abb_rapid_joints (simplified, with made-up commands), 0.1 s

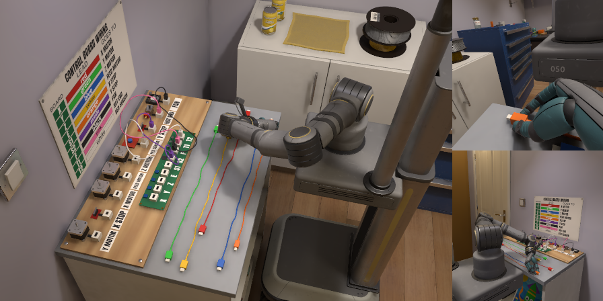R joints -72 83 -66 115 -147 -80 -4, 293 -74 870, -1 -77 -64, -100 1 0, 1, tips 14 30 104, 13 51 105, 5 37 61. Torso joints 571. Base. Camera 163 1054 1960, 17 -66 -74, -97 -24 0
MoveAbsJ [-72.4,82.8,-66.1,114.9,-147.2,-80.2,-3.7], v10, fine, tool0;
g_MoveTo 1.1;
Set_thumb [13.8,30.3,104.4];
Set_index [13.1,51.4,105.3];
Set_middle [5.4,36.5,60.6];
Set_torso [570.8];
Set_base [0.0,0.0,0.0];

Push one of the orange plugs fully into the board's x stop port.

MoveAbsJ [-72.3,82.9,-66.0,114.8,-147.0,-80.0,-3.7], v20, fine, tool0;
g_MoveTo 0.2;
Set_thumb [13.9,41.3,100.7];
Set_index [15.3,40.2,101.7];
Set_middle [5.4,36.5,57.7];
Set_base [0.1,0.2,0.0];
